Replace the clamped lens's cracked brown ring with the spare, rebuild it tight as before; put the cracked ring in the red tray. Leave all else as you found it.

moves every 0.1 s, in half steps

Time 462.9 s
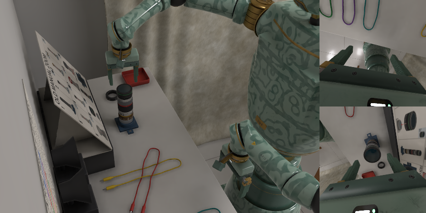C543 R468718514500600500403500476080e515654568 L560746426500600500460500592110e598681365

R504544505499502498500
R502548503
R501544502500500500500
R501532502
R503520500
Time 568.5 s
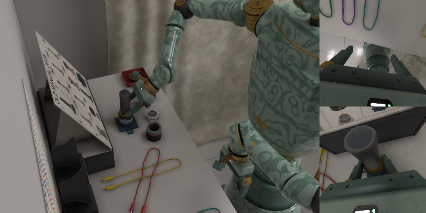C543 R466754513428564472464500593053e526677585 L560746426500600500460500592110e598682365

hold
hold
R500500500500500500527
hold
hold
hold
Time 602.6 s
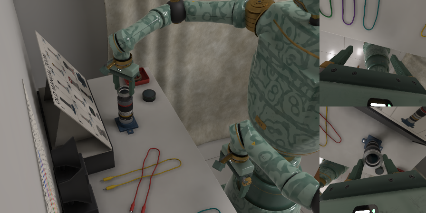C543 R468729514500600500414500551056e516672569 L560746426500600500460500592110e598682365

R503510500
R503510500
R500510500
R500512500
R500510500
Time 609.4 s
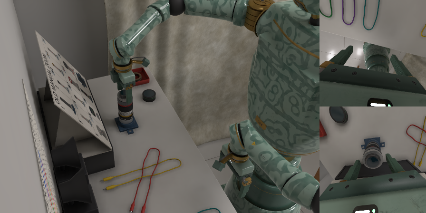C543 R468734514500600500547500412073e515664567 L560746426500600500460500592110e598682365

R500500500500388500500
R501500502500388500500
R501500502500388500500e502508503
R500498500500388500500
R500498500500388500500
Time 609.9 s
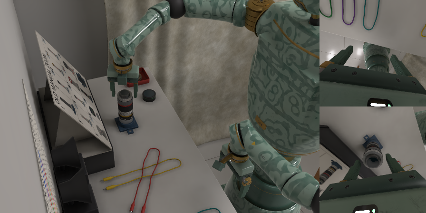C543 R468734514500600500600500505073e515667568 L560746426500600500460500592110e598682365

R502500499500388500500
R503500500500388500500
R502500499500390500500
R500500500500390500500
R500500500498388501500
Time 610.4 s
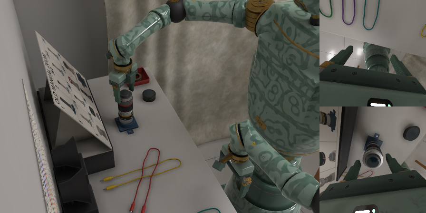C543 R468734514500600500547500588073e516671568 L560746426500600500460500592110e598682365

R501500502498388501500e501504504
R501498502500388500500
R500498500500388500500
R502500499500388500500
R503500500500388500500
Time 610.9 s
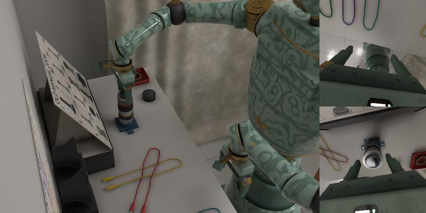C543 R468734514500600500449501586073e516674568 L560746426500600500460500592110e598682365

R502500499500396500460
R500500500500434500460
R500500500500478500460
R502500499500514500490
R502500499500540500490
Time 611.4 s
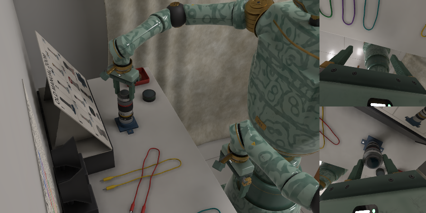C543 R468734514501600500416501555056e517676568 L560746426500600500460500592110e598682365

R502500499500572500490
R502500499500598500500
R502500499500608500500
R502500499500612500500
R502500499501612502500e498484501
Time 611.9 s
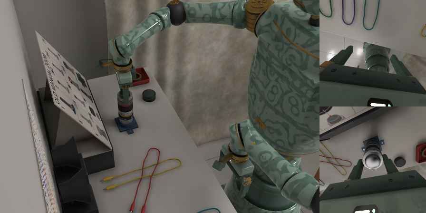C543 R468734514501600500485500599056e516674568 L560746426500600500460500592110e598682365

R502500499501612502500
R502500499500612500500
R502500499500612500500
R502500499500612500500
R502500499498612501500e497482500
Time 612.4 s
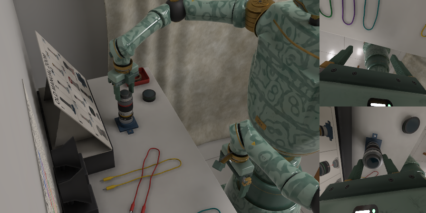C543 R468734514500600500577500563056e516670568 L560746426501600500460500592110e598682365

R502500499498612501500
R502500499498612501500
R500500497498610501500
R500500497498610501500
R500500497498612501500
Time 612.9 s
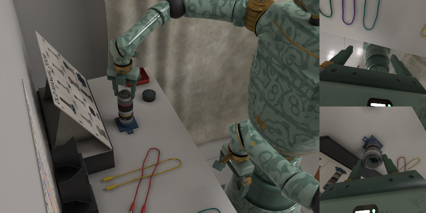C543 R468734514500600500594500466056e515666568 L560746426500600500460500592110e598682365

R500500497500612500500
R500500497501614502500e498480497
R500500497501612502500
R500500500501612502500
R500500500501612502500
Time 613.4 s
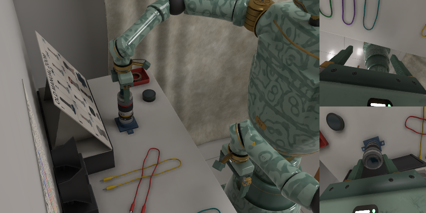C543 R468734514500600500520500402056e515662567 L560746426500600500460500592110e598682365

R500500500501612502500
R499500498500612500500
R500500500500612500500e497480492
R500500500500612500500
R500500500500612500500
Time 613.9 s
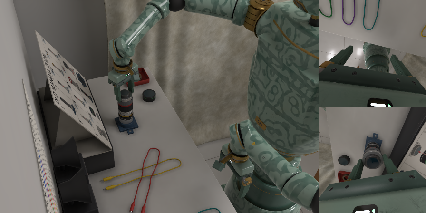C543 R468735514500600500426500433056e514658566 L560746426500600500460500592110e598682365

R500500500500604500500
R500498500500566500500
hold
R500498500500504500500
hold
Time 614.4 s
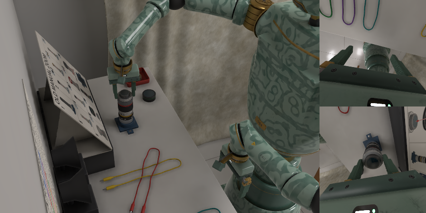C543 R468735514501600500403500477056e514656565 L560746426500600500460500592110e598682365

hold
R500498500500482500517
R500498500500458500500
R503500500500428500500
R503500500500404500500
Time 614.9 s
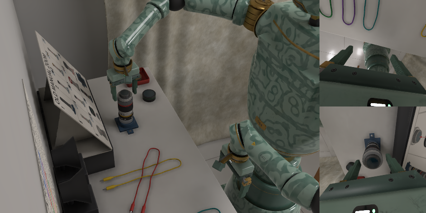C543 R468734514500600500419500442073e514658566 L560746426500600500460500592110e598682365

R500500500500390500500
R500500500500388500500e501510502
R501500502500388500500
R501498502500388500500
R501500502500388500500
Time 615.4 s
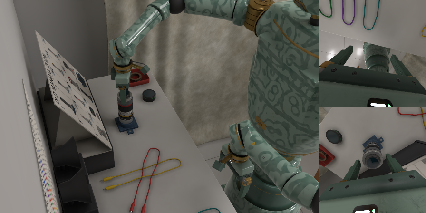C543 R468734514500600500508500400073e515662567 L560746426501600500460500592110e598682365

R500500500500388500500
R502500499501390502500
R500498500501388502500
R501500502500388500500
R500500500500388500500
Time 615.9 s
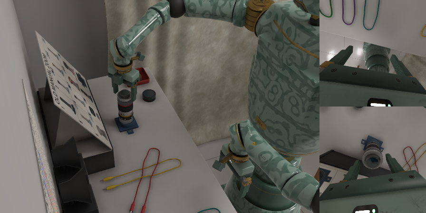C543 R468735514500600500590500456073e515666568 L560746426500600500460500592110e598682365

R500500500500390500500e500506500
R502498499502388499500
R500498500501388502500
R501500502500388500500
R501500502500388500500
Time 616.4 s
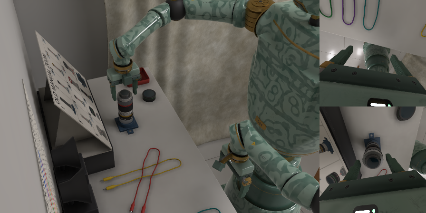C543 R468735514500600500584500554073e516669568 L560746426500600500460500592110e598682365

R502498499500390500500
R502500499500390500500
R500500500500388500500
R501500502500388500500
R501498502500388500500e501504502
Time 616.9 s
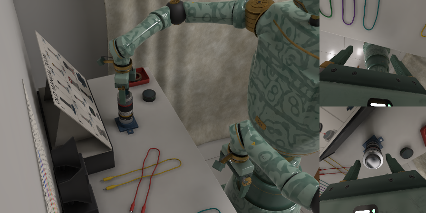C543 R468735514500600500508500600073e516673568 L560746426500600500460500592110e598682365

R502498499500388500500
R502498499500388500500
R502500499500390500500
R501500502500394500460
R500500500500434500460
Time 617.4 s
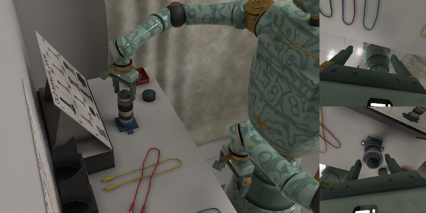C543 R468734514500600500416500554057e517676568 L560746426500600500460500592110e598682365

R501500502500480500460
R502500499500514500490
R502500499500538500490
R502500499498570501490
R502500499498598501500
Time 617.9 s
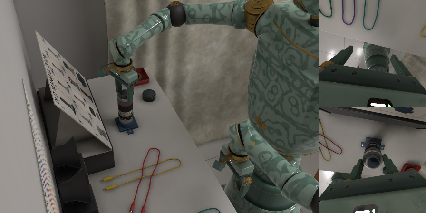C543 R468734514500600500439500579056e517675568 L560746426500600500460500592110e598682365

R502500499500610500500
R502500499500612500500e497482500
R502500499500612500500
R502500499500612500500
R502500499499612498500
